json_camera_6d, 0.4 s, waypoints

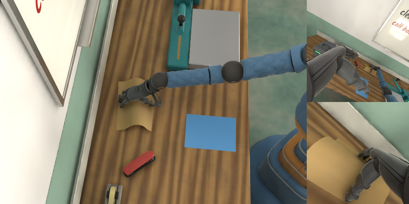R -78 12 1688, 0 45 89, -100 -4 2, 96, tips 17 -23 117, 30 112 120, 6 117 118, -18 110 120. L 463 149 979, -33 -49 81, 90 -43 11, 96, tips 17 13 122, 29 -106 124, 6 -107 125, -18 -107 121. Camera 1515, -2 -46 -89
{"right": {"position": [-0.078, 0.012, 1.688], "rotation": [-0.048, 0.890, -0.453, -0.999, -0.041, 0.025], "gripper": 0.096, "thumb": [0.017, -0.023, 0.117], "index": [0.030, 0.112, 0.120], "middle": [0.006, 0.117, 0.118], "ring": [-0.018, 0.110, 0.120]}, "left": {"position": [0.463, 0.149, 0.979], "rotation": [-0.292, -0.761, -0.579, 0.899, -0.426, 0.106], "gripper": 0.096, "thumb": [0.017, 0.013, 0.122], "index": [0.029, -0.106, 0.124], "middle": [0.006, -0.107, 0.125], "ring": [-0.018, -0.107, 0.121]}}

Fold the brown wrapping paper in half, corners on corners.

{"right": {"position": [-0.076, 0.013, 1.691], "rotation": [-0.048, 0.891, -0.451, -0.999, -0.036, 0.036], "gripper": 0.096, "thumb": [0.017, -0.023, 0.117], "index": [0.029, 0.110, 0.121], "middle": [0.006, 0.115, 0.119], "ring": [-0.018, 0.108, 0.121]}, "left": {"position": [0.462, 0.149, 0.979], "rotation": [-0.292, -0.761, -0.579, 0.899, -0.426, 0.106], "gripper": 0.096, "thumb": [0.017, 0.013, 0.122], "index": [0.029, -0.106, 0.124], "middle": [0.006, -0.107, 0.125], "ring": [-0.018, -0.107, 0.121]}}
